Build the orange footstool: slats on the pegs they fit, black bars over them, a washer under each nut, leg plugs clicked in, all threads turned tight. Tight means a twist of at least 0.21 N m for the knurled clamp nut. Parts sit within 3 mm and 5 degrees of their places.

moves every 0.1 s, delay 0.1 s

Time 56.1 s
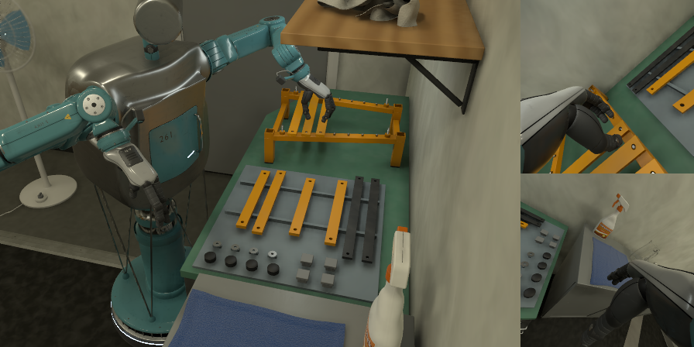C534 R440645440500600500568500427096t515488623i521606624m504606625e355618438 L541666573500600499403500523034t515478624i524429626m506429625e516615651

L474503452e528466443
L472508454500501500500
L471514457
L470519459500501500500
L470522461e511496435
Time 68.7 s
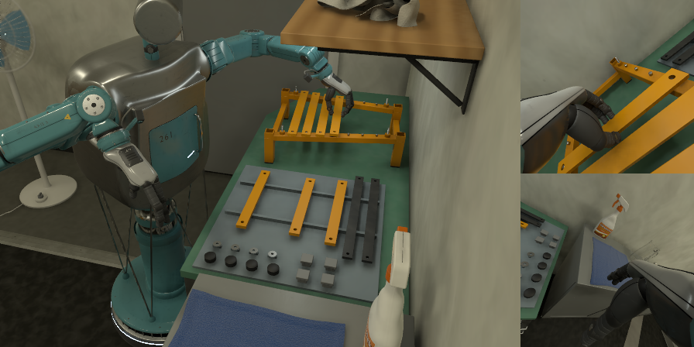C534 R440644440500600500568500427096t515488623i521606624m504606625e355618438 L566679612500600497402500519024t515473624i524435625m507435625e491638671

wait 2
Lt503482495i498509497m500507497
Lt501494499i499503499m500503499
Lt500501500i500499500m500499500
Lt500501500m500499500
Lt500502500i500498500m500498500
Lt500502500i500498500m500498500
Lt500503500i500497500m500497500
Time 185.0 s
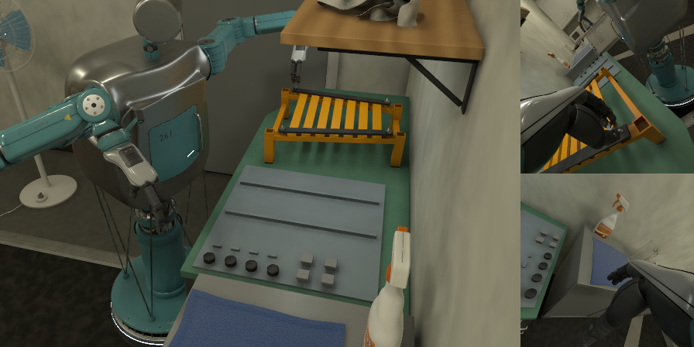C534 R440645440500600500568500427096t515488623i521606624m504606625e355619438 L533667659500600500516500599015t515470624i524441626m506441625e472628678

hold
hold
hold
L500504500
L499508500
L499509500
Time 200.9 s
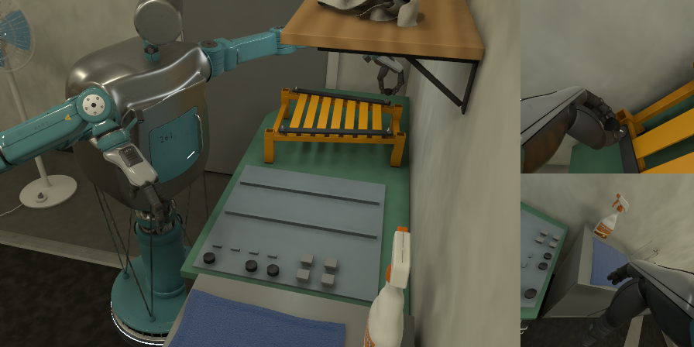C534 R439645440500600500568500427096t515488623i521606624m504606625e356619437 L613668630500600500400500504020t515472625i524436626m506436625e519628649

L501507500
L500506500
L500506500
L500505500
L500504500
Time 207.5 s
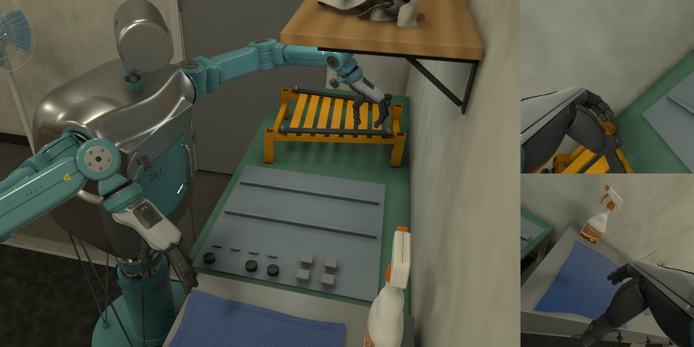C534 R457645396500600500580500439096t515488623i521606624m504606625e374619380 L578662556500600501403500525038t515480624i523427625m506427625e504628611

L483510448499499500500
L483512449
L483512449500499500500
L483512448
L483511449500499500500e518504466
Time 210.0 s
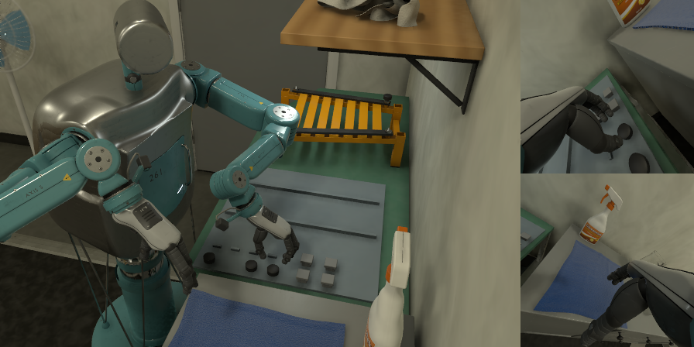C534 R457645396500600500580500439096t515488623i521606624m504606625e374619380 L506696452500600500401500516038t515480624i523427625m506427625e511645523

L500506500
L500503500
L500502500
hold
hold
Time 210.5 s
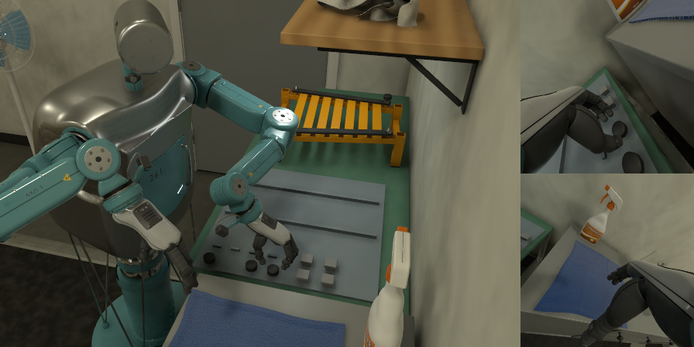C534 R457645396500600500580500439096t515488623i521606624m504606625e374619380 L506699452500600500401500517038t515480624i523427625m506427625e511646523

hold
L500505499
L499510497
L499512498
L499510499
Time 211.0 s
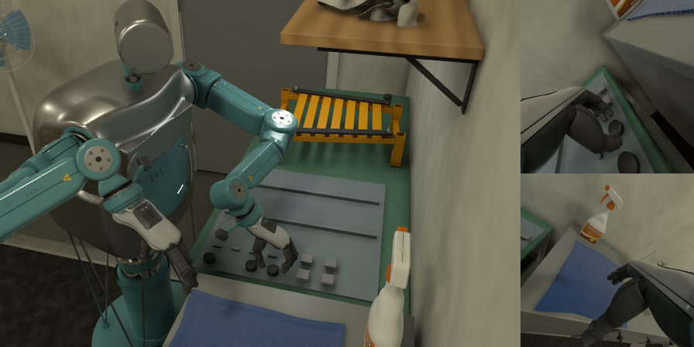C534 R457645396500600500580500439096t515488623i521606624m504606625e374619380 L505702451500600500401500517038t515480624i523427625m506427625e510648523

L500506500
L500503500
hold
hold
Lt500496500i500503500m500503500
L500500500t500494500i500505500m500505500
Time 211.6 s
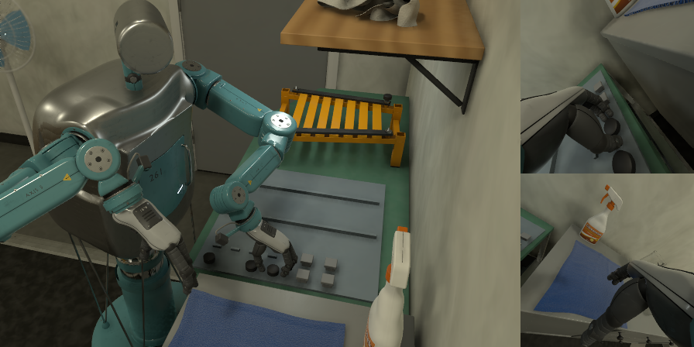C534 R457645396500600500580500439096t515488623i521606624m504606625e374619380 L505704451500600500401500517037t515479624i523427625m506427625e510649523

Li500505500m500505500
L500501500t500495500i500505500m500505500
Lt500496500i500505500m500505500
Lt500496500i500505500m500505500
Lt500499500i500501500m500501500
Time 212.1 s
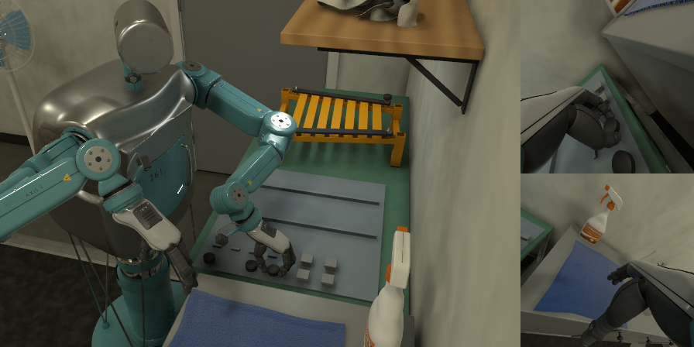C534 R457645396500600500580500439096t515488623i521606624m504606625e374619380 L505704451500600500401500517025t515473625i524434626m506434626e509649523

Lt501491498i500504499m500504498
L500500500t502482494i499507497m500508496
Lt502475491i499511496m499511495
Lt502477492
Li498511497m499512496
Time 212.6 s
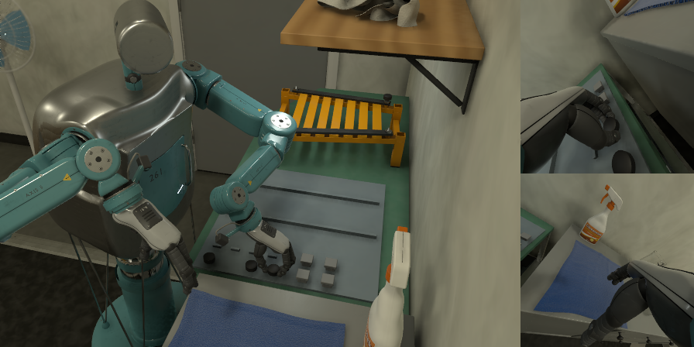C534 R457645396500600500580500439096t515488623i521606624m504606625e374619380 L505704451500600500401500517020t516470624i524435625m506435625e509649523

hold
hold
L500490500e502492499
L501480501e504487499
L504471505500498500500e507484503
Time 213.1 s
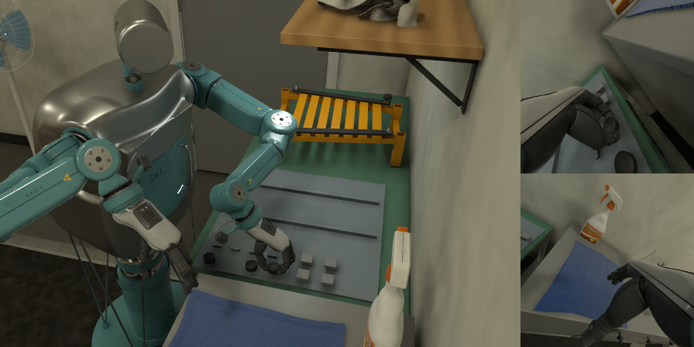C534 R457645396500600500580500439096t515488623i521606624m504606625e374619380 L505700452500600500401500517020t516471624i523435625m506435625e510646523

L509469512500497500500
L517474522500495500500e514480518
L525482532501492500500e517479527
L530486538501490500500e518477533
L533488542500490500500e517475538
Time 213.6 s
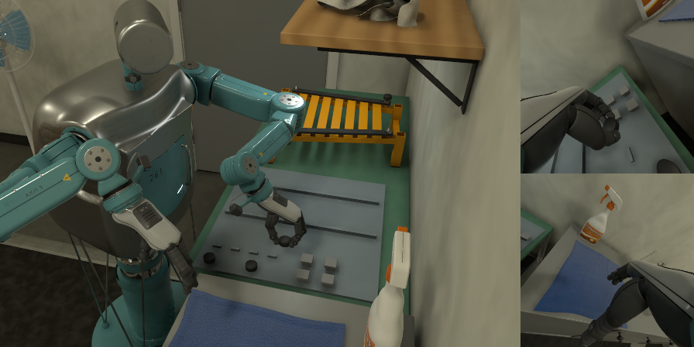C534 R457645396500600500580500439096t515488623i521606624m504606625e374619380 L514688463500600500400500507020t516471624i523435625m506435625e516638530

L534488543500490500500e514472540
L533487543501489500500e510477539
L533487543501489501500e507486540
L534488543500489501500e505492541
L534488543500490500500t500478493m500512495e502493540
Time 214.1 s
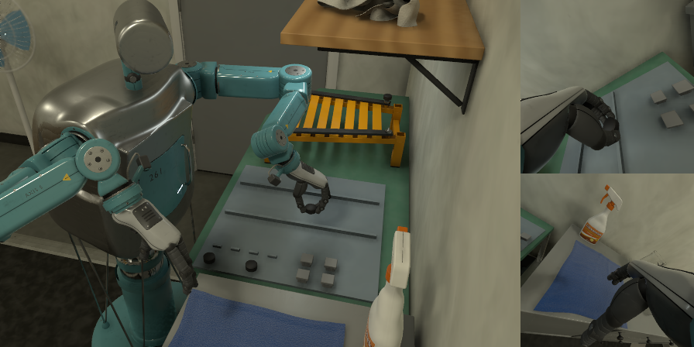C534 R457645396500600500580500439096t515488623i521606624m504606625e374619380 L534681488500600499401500485020t516470624i523435625m506435625e523626556

L534487543501490500500e500493539
L533487543501489500500e497493536
L533488542501489500500e496494534
L534487542500490499500e494493534
L534488543500490500500
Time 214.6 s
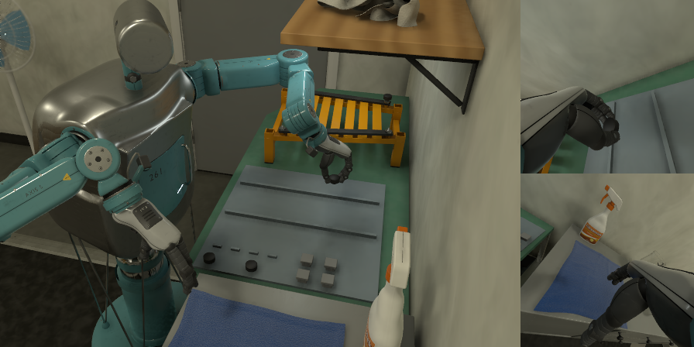C534 R457645396500600500580500439096t515488623i521606624m504606625e374619380 L552674512500600500406500466021t514471624i523436625m506435625e522622576

L534487543500489500500
L533488543501489499500
L533488543501489499500
L533487543500490500500
L534487543500490500500e494493514
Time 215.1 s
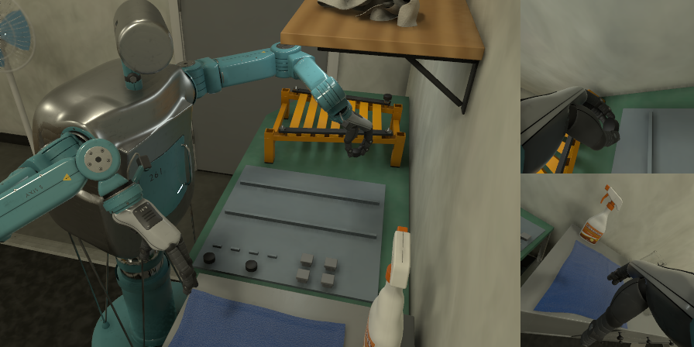C534 R457645396500600500580500439096t515488623i521606624m504606625e374619380 L570667535500600500414500449021t514471624i523436625m506435625e518621589

L534488542500489499500
L533488542500489499500t503478492
L533489543500490500500
L534493544501490500500
L533498542501490499500
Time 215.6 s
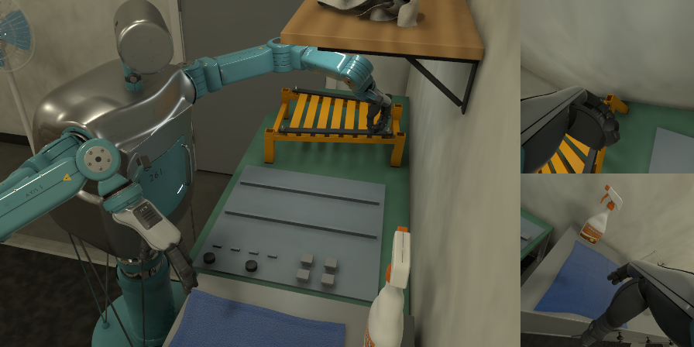C534 R457645396500600500580500439096t515488623i521606624m504606625e374619380 L588662559499600500426499433020t515471624i523436625m506435625e516620592

L530502537500491499500
L526503533500492499500
L520506525501494499500
L514509517501495499500
L508510508
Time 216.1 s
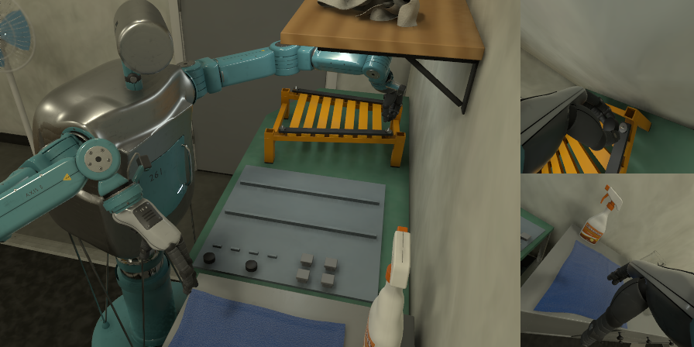C534 R457645396500600500580500439096t515488623i521606624m504606625e374619380 L600664575499600500436500423020t515471624i523436625m506435625e518621587

L503509503
L501506500
L500504500
hold
L500501500
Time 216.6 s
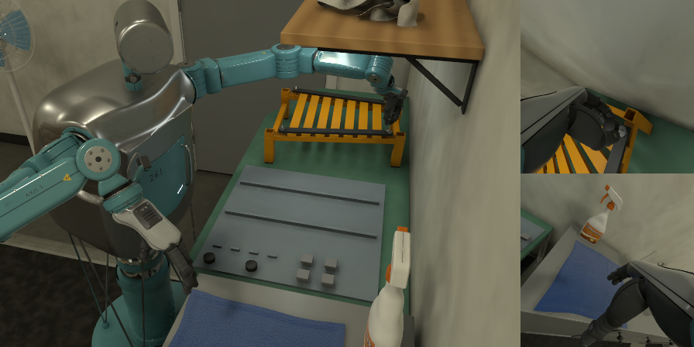C534 R457645396500600500580500439096t515488623i521606624m504606625e374619380 L601667575500600500436500423020t515471624i523436625m506435625e518623587

hold
hold
L500504500
L500508500
L500509500
L500507500
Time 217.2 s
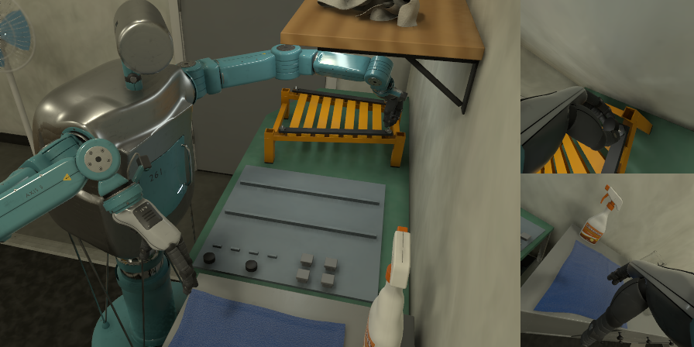C534 R457645396500600500580500439096t515488623i521606624m504606625e374619380 L601670575500600500436500423020t515471624i523436625m506435625e518624587

L500506500
L500505500
L500505500
L500505500
hold
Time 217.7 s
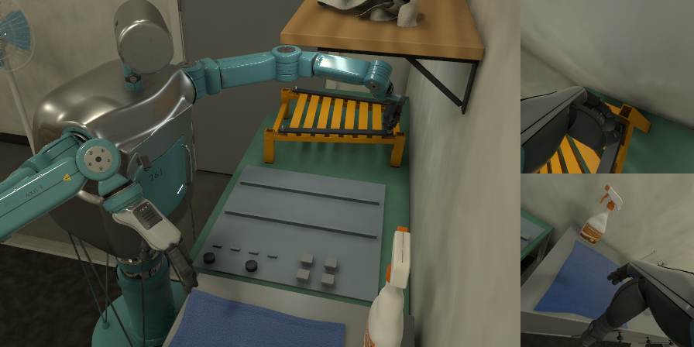C534 R457645396500600500580500439096t515488623i521606624m504606625e374619380 L601672575500600500436500423020t515471624i523436625m506435625e518625587

hold
L500502500500523501500
L500501500500546501500e480499541
L500501500499556500500
L500501500499556500500
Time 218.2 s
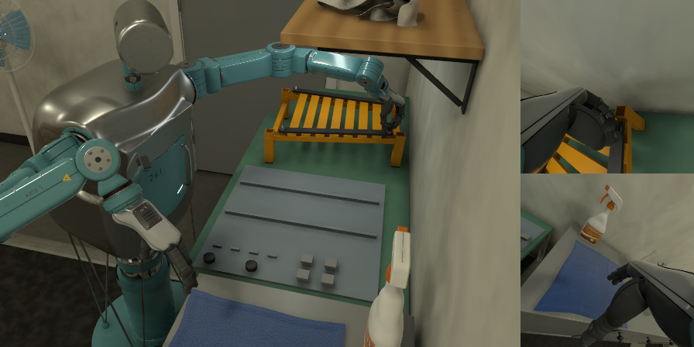C534 R457645396500600500580500439096t515488623i521606624m504606625e374619380 L601672575500600501410500456020t516471624i523436625m506435625e515625596

L500501500500551500500
L500501500500546499500
L501501500499536499500t500487497i499506499m500506498
L501501500499519500500t500499500i500501500m500501500
Lt500501500i500499500m500499500
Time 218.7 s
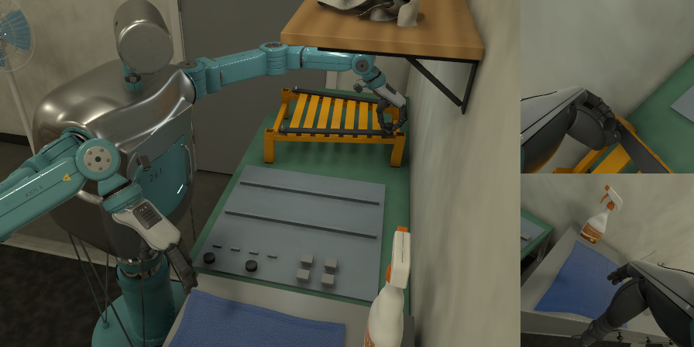C534 R456645396500600500580500439096t515488623i521606624m504606625e374619380 L601672576500600500406500535022t516472624i523436625m506435625e510628604

L500501499500501500500t500501500i500498500m500498500
Lt500501500i500497500m500497500
Lt500501500i500497500m500497500
Lt500504500i500496500m500495500
Lt499504500i500496500
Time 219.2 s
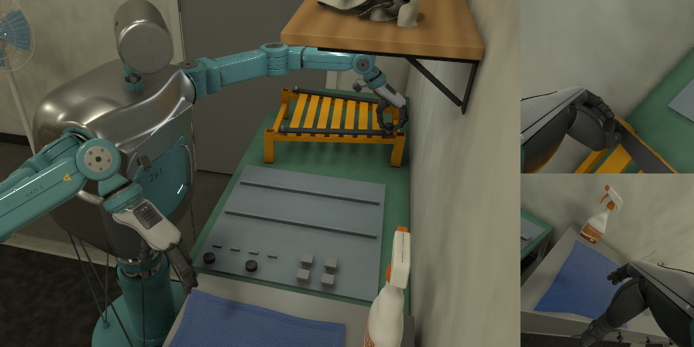C534 R457645396500600500580500439096t515488623i521606624m504606625e374619380 L601673575500600500407500536029t516475624i523432625m506431625e510628604

hold
Lt500501500
hold
L500499500
L500496500t500502500i500498500m500498500
L500490500
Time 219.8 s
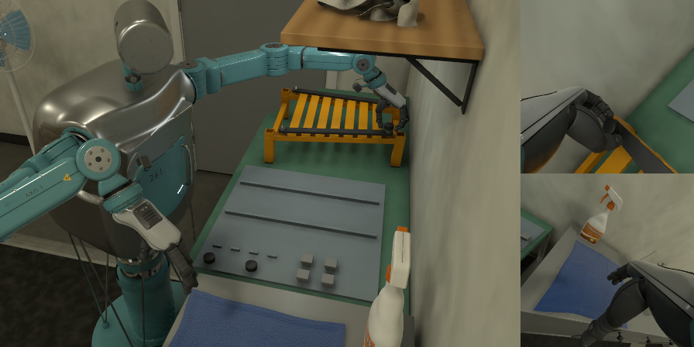C534 R457645396500600500580500439096t515488623i521606624m504606625e374619380 L601672575500600500407500536035t515478624i523429625m506428625e510627604

L498484498
L494478493
L487479486e495490507
L479487477500501500500e492492511
L472495470500502500500
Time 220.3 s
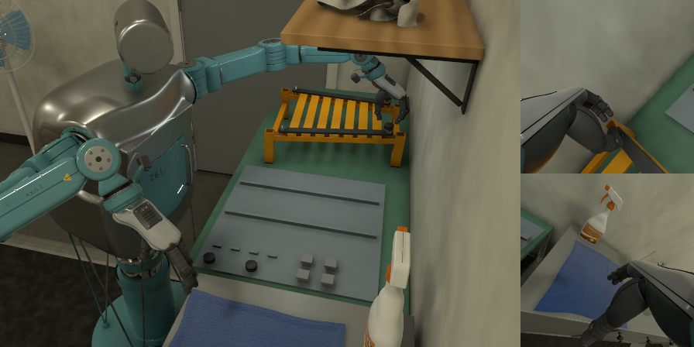C534 R457644396500600500580500439096t515488623i521606624m504606625e374619380 L596663569501600500407501537038t515480624i523427625m506427625e508624606

L467498464500502501500
L464500460500502501500
L462504459
L462508460500502500500
L463510460
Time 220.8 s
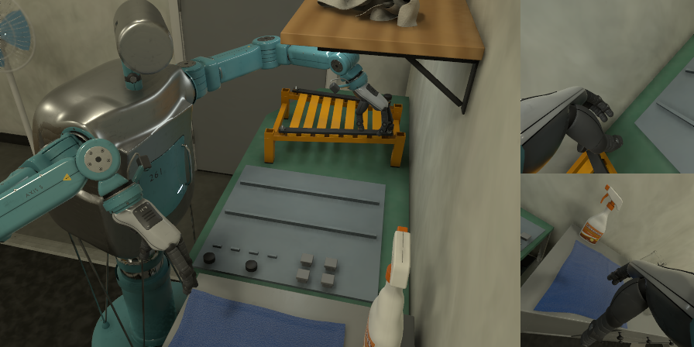C534 R457645396500600500580500439096t515488623i521606624m504606625e374619380 L577664548501600501408501539038t515480624i523427625m506427625e504624611

L463511460499502501500
L463511459499503501500e506498493
L463511460
L464510460500502500500
L464511460500502501500
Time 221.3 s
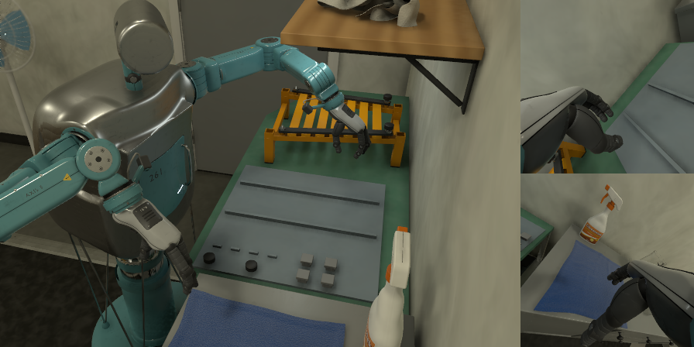C534 R457645396500600500580500439096t515488623i521606624m504606625e374619380 L559669529501600500409501542038t515480624i523427625m506427625e507624608

L463510459500502501500
L463510459500502500500
L463511460500502500500e517501469
L463511460500502501500e517501464
L463511460500502501500e516503460
